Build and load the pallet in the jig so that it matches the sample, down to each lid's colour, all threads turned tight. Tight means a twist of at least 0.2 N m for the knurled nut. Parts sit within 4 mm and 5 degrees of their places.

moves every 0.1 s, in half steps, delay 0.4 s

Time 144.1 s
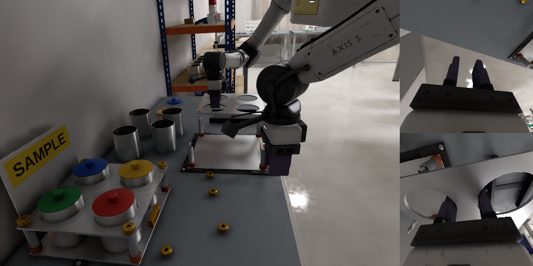C524 R513587506500600500515500599044e557548574 L537574364500600500500500600030e589478325

R484496399e473496408
R485494411e476492418
R489494435e484492439
R492496459e490494461
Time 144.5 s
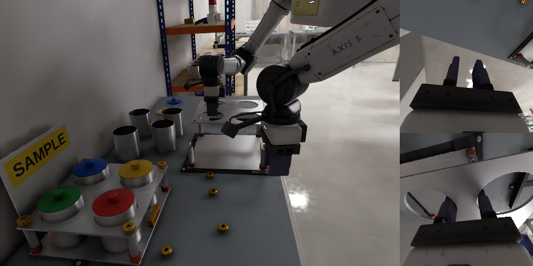C524 R509587483500600500515500599044e549551554 L537574364500600500500500600030e590478325

R496498482e496496482
Re498498496
R500496500
hold
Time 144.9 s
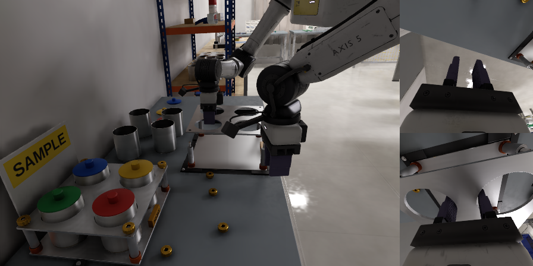C524 R506587463500600500515500599044e544549535 L537574364500600500500500600030e590478325

hold
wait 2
R500508500500500496500
R500520500499500494500
R500526500
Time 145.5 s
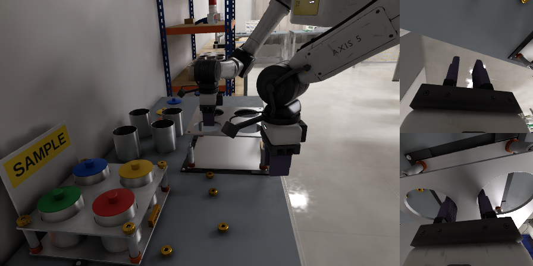C524 R506587462500600500515500599044e543549534 L537574364500600500500500600030e590478325

R500526498499500494500
R500520498
R500514500
R500510500
R500510502
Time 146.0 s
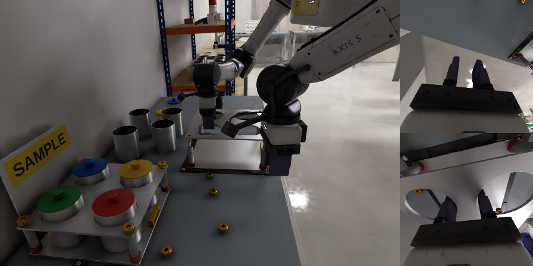C524 R506591462501600500515500599044e544549534 L537574364500600500500500600030e590478325

R500506500
hold
hold
hold
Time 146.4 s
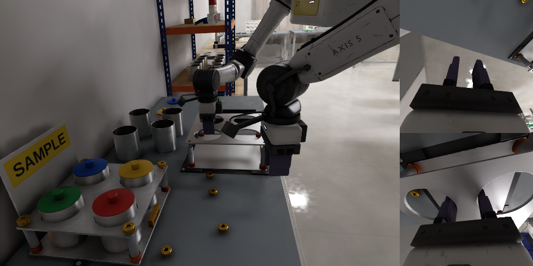C524 R506595462503600500514500599044e545550533 L537574364500600500500500600030e590478325

R500504498
R500510500
R500512500
R500506500
R499502494
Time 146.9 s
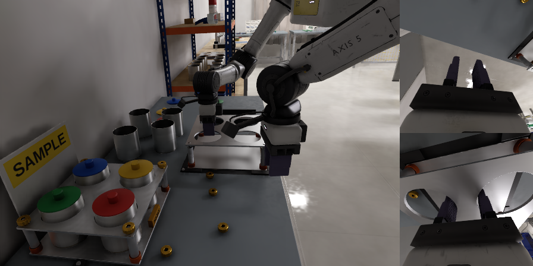C524 R506596462503600500514500599044e545550533 L537574364500600500500500600030e590478325

R499500490500498498500
R503500494
R508500497500500498500
R508500503500504498500 L500500498
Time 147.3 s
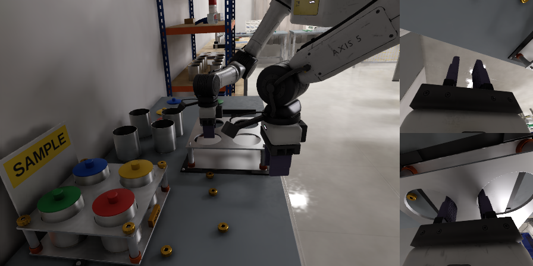C524 R506599462503600500515500599044e546550532 L537574364500600500500500600030e590478325

R505500510
R499500510
R493500507500500498500
R488500501500498498500
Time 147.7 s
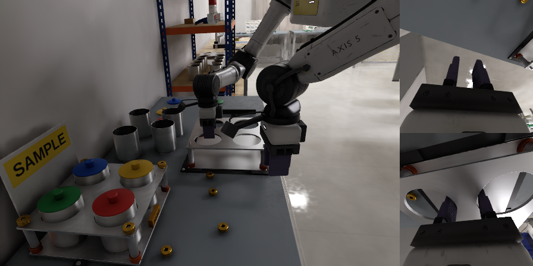C524 R506599462503600500514500599044e546551532 L537574364500600500500500600030e590478325

R489502495500496498500
R493500491500498500500
R501502490500500500500
R506502495500502500500
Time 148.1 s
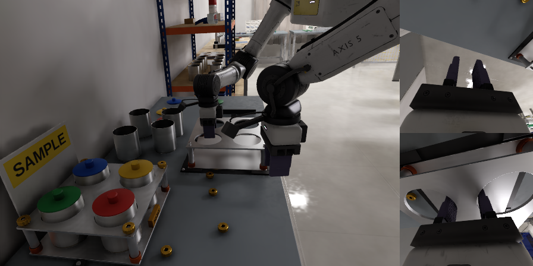C524 R506599462503600499515500599044e546551533 L537574364500600500500500600030e590478325

R510502497500504500500
R506502499
R500502502500502500500
R498502502500500500500
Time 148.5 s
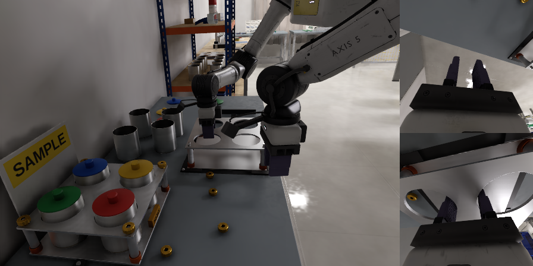C524 R505599462504600500514500599044e546550532 L537574364500600500500500600030e589478325

hold
hold
hold
R500496500500500498500
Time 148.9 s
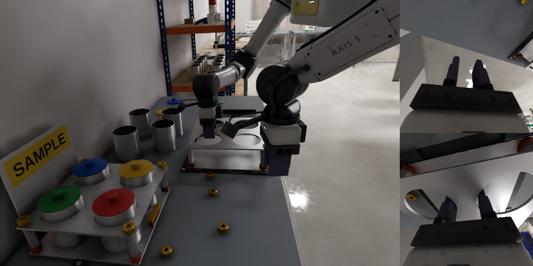C524 R506599462504600500515500599044e546551532 L537574364500600500500500600030e589478325

hold
hold
hold
R500500500500500500515
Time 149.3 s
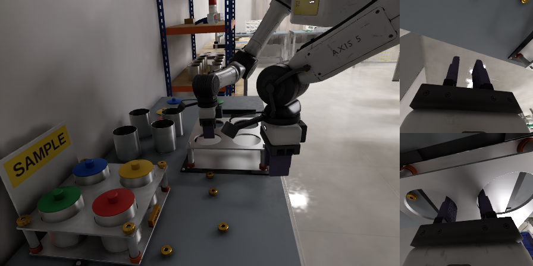C524 R506599462504600500515500599044e546551532 L537574364500600500500500600030e589478325

hold
R500500500
hold
hold
hold
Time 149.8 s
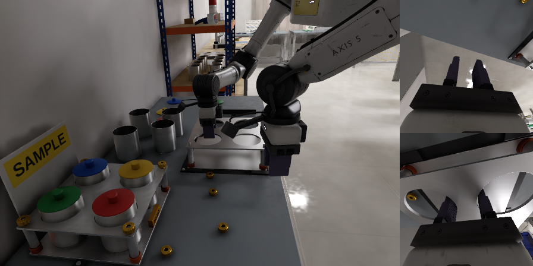C524 R506599462503600500515500599044e546551532 L537574364500600500500500600030e589478325

hold
hold
R500490500500500502500 L495506511500492498510
R500476502 L486512523500482496500
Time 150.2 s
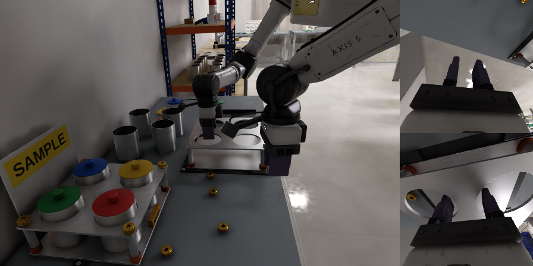C524 R506599462504600500515500599059e546551532 L537574364500600500500500600030e589478325

R499452506500498502500 L473526547501468490500
R497436514500492500500 L461536568503452486500
R498442540500474500500 L447548594506436483500
R501460574500452500500 L438556607508424481500
R505476608500430500500 L435560617512418481500e383558558
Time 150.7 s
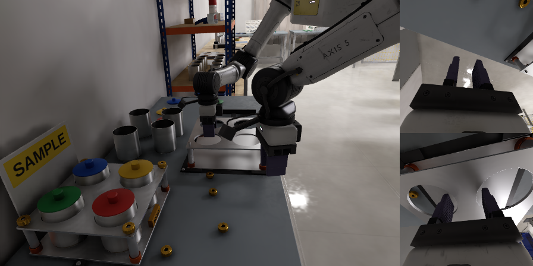C524 R506594462503600500514500599059e545550533 L535577368503600500488500599030e582481326

R503480628500416500500 L435560617514418482500
R502482639500408500500e490450644 L433558615517420484500
R504484640500406500500e498438643 L435558613519420486500
R504484640500406500500 L440552601519428492500
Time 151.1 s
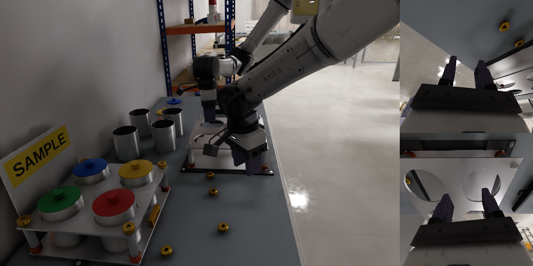C524 R506584476502600500483500599059e542547548 L523588389514598511440500580040e558492336

R504484640500406500500 L448542584516440494500
R504482638500406500500 L463530556512458499500
R504482638500406500500 L475518535508474501500
R504482636500408500500 L489508513504486502500
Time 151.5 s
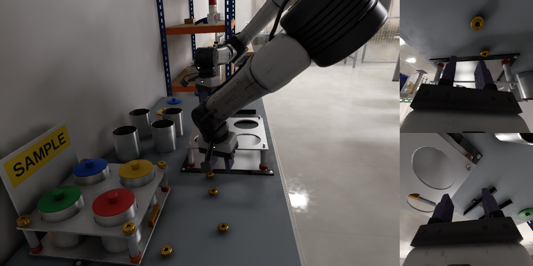C524 R507581500501600501432500573059e541539570 L511599410514595528409501542040e546502346

R503484632500410498500
R504486618500420498500
R502488596498432500500
R503492568498452500500
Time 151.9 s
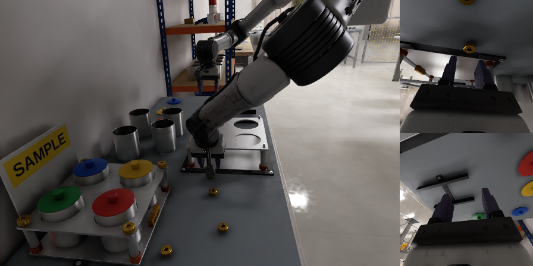C524 R507577529500600501401499515059e547524596 L504604421506592538401500516040e541511354

R502494542500470500500
R500496518
R498498504500496500500
L500500500
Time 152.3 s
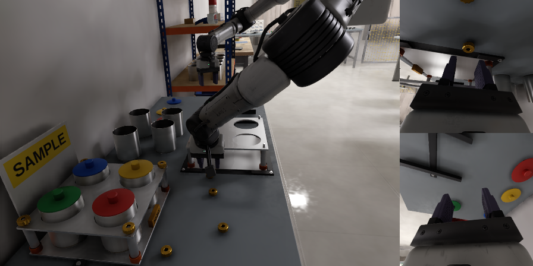C524 R508574554500600500409499459059e559507614 L504604421505592539401500515040e542511354

hold
hold
L500508500
L500518498
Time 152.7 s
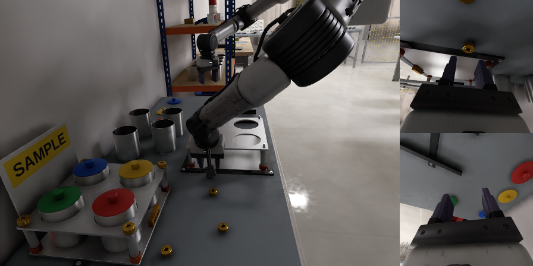C524 R508574556500600499411499454059e560506615 L504604421505592539401500515040e542511354

L500532500
L500540500
L500534500
L500524500
L500512498
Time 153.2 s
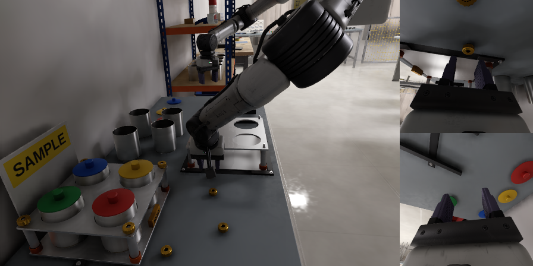C524 R508574556500600500411499454059e560506615 L504606421506592539401500515040e541512355

hold
hold
L500500500500500500475
hold
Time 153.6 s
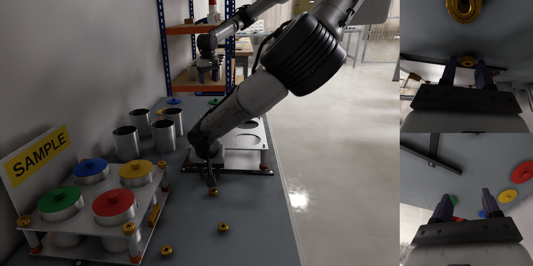C524 R508574556500600500411499454059e560506615 L504613421506592539401500515040e541516358

hold
hold
hold
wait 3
L498498500
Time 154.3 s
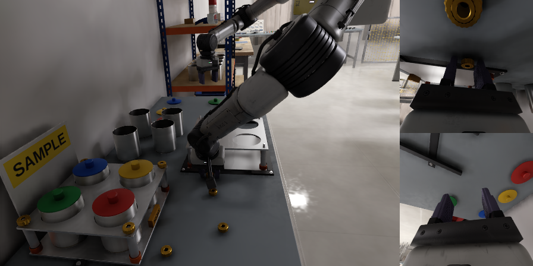C524 R508574556500600500411499454059e560506615 L504613421506592539401500515027e542516358

L498486500
L500470500e495478488
L500444498
R500500500 L498418502
L498392516
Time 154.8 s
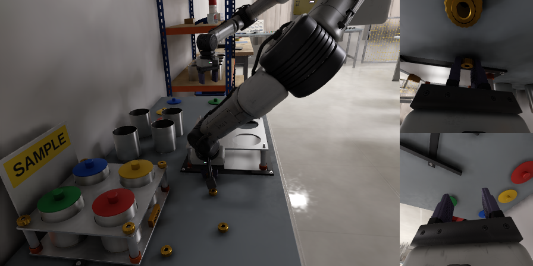C524 R508574556500600500411499454059e560506615 L504613421506592539401500515023e541516358

L497382534e492444479
L493394567e470456505
L490418598
L488454624
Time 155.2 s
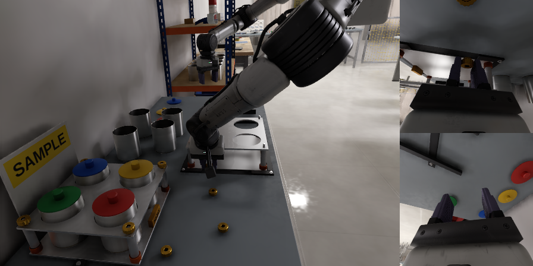C524 R508574556500600500411499454059e560506615 L503603421505592539401499515023e541510353

L487482634
L488502640e430528602
L486510640e435528611
L486512638e445530616
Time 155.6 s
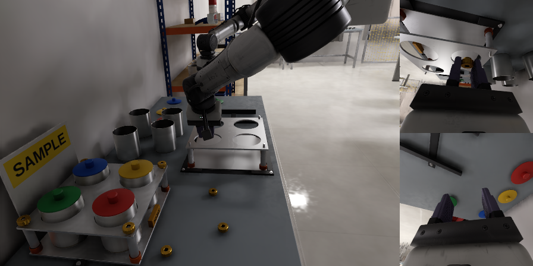C524 R508574556500600499411499454059e560506615 L502581434505592539401500515023e536501353

R500500500 L487514634e457532617
L490512620e468526606
L492508599e477520591
L493506567
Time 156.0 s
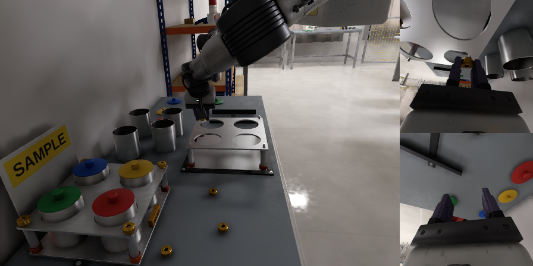C524 R508574556500600500411500454059e560506615 L499580462506592539401500515023e523506373

L496504541
L498502518
hold
hold
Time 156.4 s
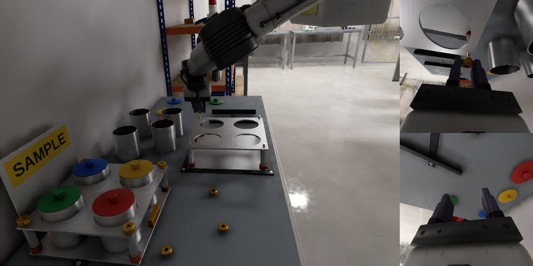C524 R508574556500600500411500454059e560506615 L497582487506592539401500515023e515512395

hold
hold
hold
hold
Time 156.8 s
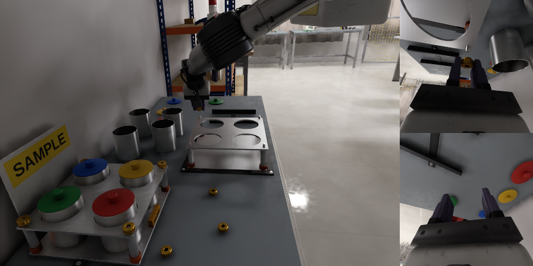C524 R508574556500600500411499454059e560506615 L497583492506592539401500515023e515513400

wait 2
L501510506
L501520512
L502524516
L501524514
L501522508
L500518502
L500516500
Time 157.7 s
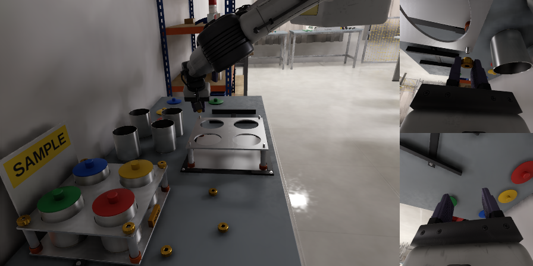C524 R508574556500600500411500454059e560506615 L497586494506592539401500515023e515515403

L500514500
L500510500
hold
hold
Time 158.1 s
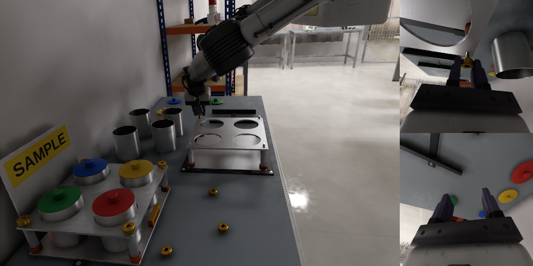C524 R508574556500600500411499454059e560506615 L497590495506592539401500515023e516517405

L500500500500500500510
L500500500500500500509
hold
hold
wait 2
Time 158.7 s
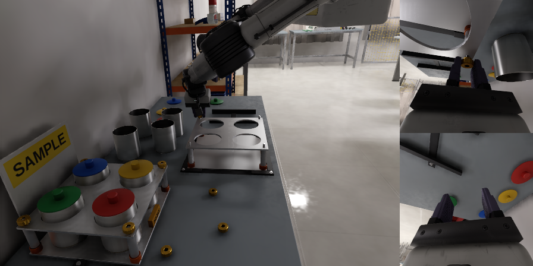C524 R508574556500600500411499454059e560506615 L497591495506592539401500515023e517518405

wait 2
L500488500500500500507
L500472498e489480495
L499448494e484464485
L500430484498500500500
L502432458494496501500
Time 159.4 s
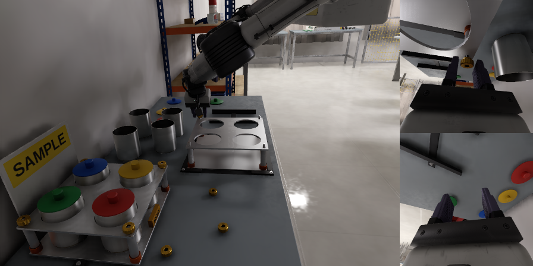C524 R508574556500600500411499454059e560506615 L497591495506592539401500515032e517518405

L505450425490494501500
L509484393488492501500
L511512374486490499500e525480407
L513530366484490500500e531482408
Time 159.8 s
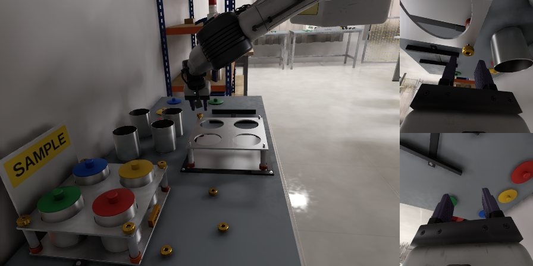C524 R508574556500600500411499454059e560506615 L497582494505592538401500515039e514512402

L509530366484490500500e537484412
L510532364484490500500e544488415
L512532364484490500500e546484419
L513530366484490500500e549484425
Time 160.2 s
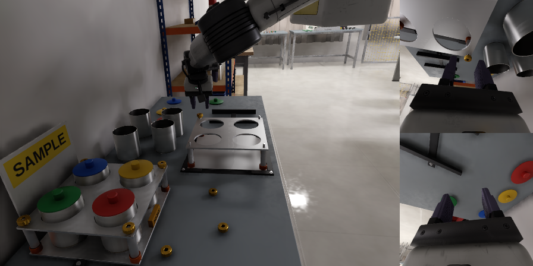C524 R508574556500600500411499454059e560506615 L499577474503595531400500509039e517506385

L509530366484490500500e549484431
L511530366484490500500e552484435
L510532364482490500500e552486440
L511538368484490500500e551490449
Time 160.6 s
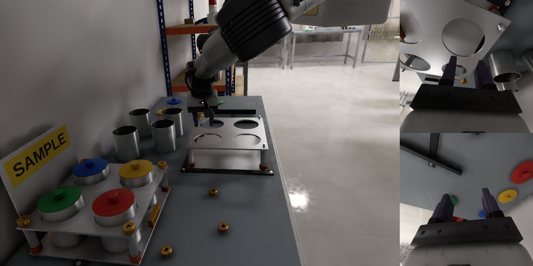C524 R508574556500600500411499454059e560506615 L501583446500598520400500502039e525503367

L510546378486490499500e542496462
L509560409488492499500
L507568445492496499500
L502560478
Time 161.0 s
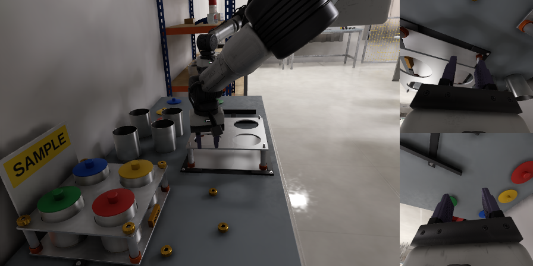C524 R508574556500600500411499454059e560506615 L503590415500600507400500494039e539499351

L499538492
L500518498
hold
hold
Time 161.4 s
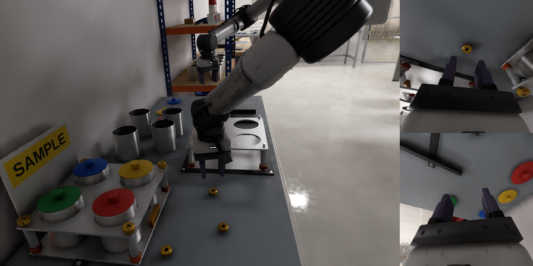C524 R508574556500600500411499454059e560506615 L505601398500600500401500489039e542502349

hold
hold
L500508500
L498518502
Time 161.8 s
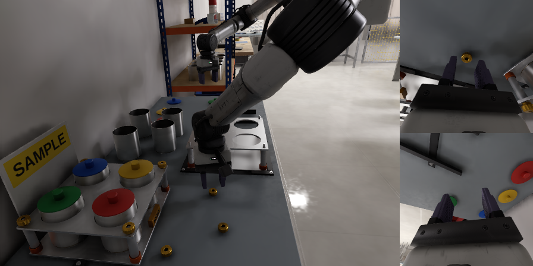C524 R508574556500600500411499454059e560506615 L505606397500600500401500489039e542505350

L498532502
L500538502
L500534502e492516517
L500524500
L498512500
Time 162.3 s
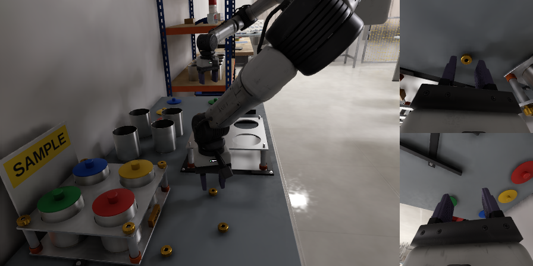C524 R508574556500600500411499454059e560506615 L505609398500600500401500489039e542506351

hold
hold
hold
L500500500500500500475
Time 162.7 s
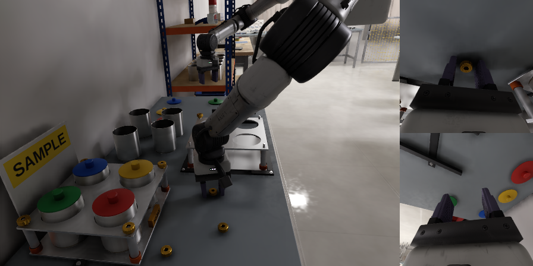C524 R508574556500600500411499454059e560506615 L505615398500600500401500489039e540510354

hold
hold
hold
hold
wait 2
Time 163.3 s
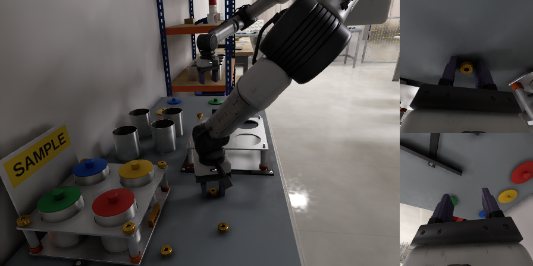C524 R508574556500600500411499454059e560506615 L505615398500600500401500489039e540510354

hold
R500500498500498500477 L500498500
R499502488500488500500 L500488500
R495504472500476500500 L500472500
R488508445500452500500 L504446502500496500500
R484512419500430500500 L513424509500492500500
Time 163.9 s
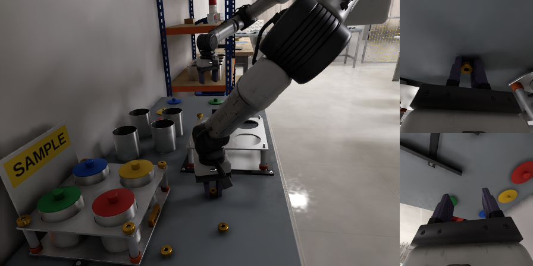C524 R508574556500600500411499454059e560506615 L505615398500600500401500489023e540510354

R482516397500408500500 L534408523500480500500e520452462
R481518391500402500500 L556410539500472498500e529468465
R485514415500424500500 L554438539500472498500e550518473
R493508448500452500500 L541472532500480498500e571566483
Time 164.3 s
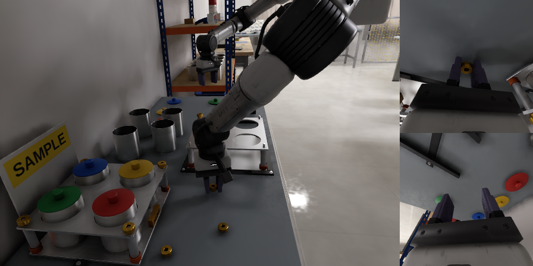C524 R507575550500600500421500439059e557508612 L505610398500600500401500488023e541507352

R497504468500468500500 L534492523500484500500e582584492
R495504470500472500500 L530494521500484500500e583586502
R493506469500472500500 L528492517500484500500e579584510
R493506467500470500500 L528492517500484500500e578582518
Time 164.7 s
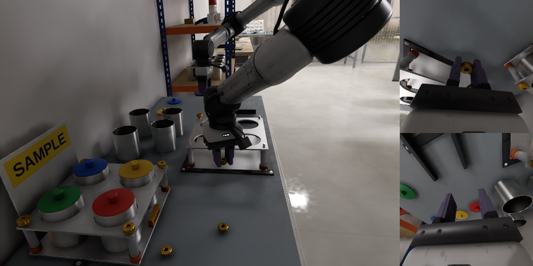C524 R503578530500600500472500404043e543514600 L514592404500600500404500472023e548502345

R495504468500470500500 L530492519500484500500e575578527
R494506462500466500500 L535492525500482500500e582584540
R491508451500456500500 L543492530500476502500e597598561
R490508441500448500500 L552492535498470500500e611604583
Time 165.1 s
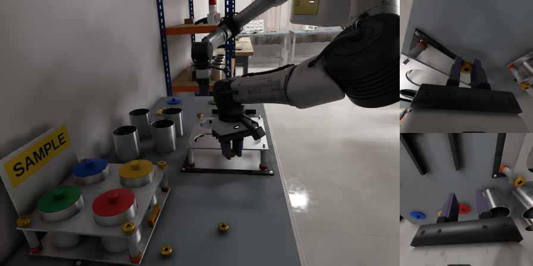C524 R502579523500600500494500400036e538516595 L520590409500600500408500461023e564520345

R490508439500444500500 L558492536498468500500e610596597
R487510433500438502500 L561488542498466500500e610584612
R486514421500428500500 L567488548500464500500e613574627
R488510425500434500500 L561488544500466500500e598552619
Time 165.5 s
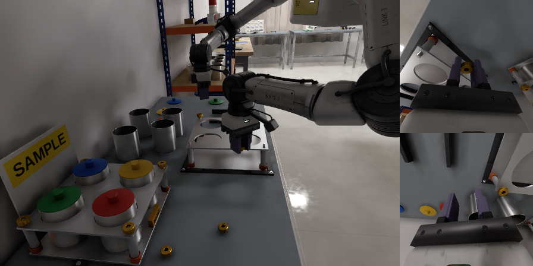C524 R501580515500600500520500402036e533517588 L527588414500600501414500449023e582537353

R491506447498452500500 L543492532498476500500e569530588
R493504473498474500500 L522494518498486500500e537514551
R495502490500490500500 L509498509
R500500496
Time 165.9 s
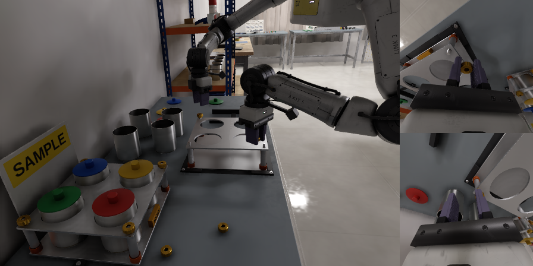C524 R498583501500600501561500421036e525517575 L540586422500600501429500430023e605555375

hold
hold
hold
hold
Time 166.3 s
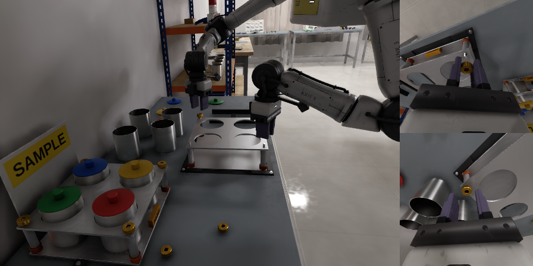C524 R497584493500600500578500437036e522517568 L546585426500600500438500422023e615559387

hold
R500508500 L498510500e505502508
R500518500 L498520502e512504517
R500532500 L498524502e514506521
R500540500 L500524502e514504521
R500536500 L498522500e514504523
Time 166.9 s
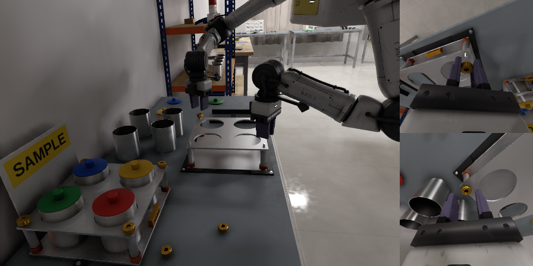C524 R497584493500600500578500437036e522517568 L546585426500600500438500422023e615559387

R500524500 L500520500e514502521
R500512500 L500516502e514504521
L500516500e512502519
Le509502513
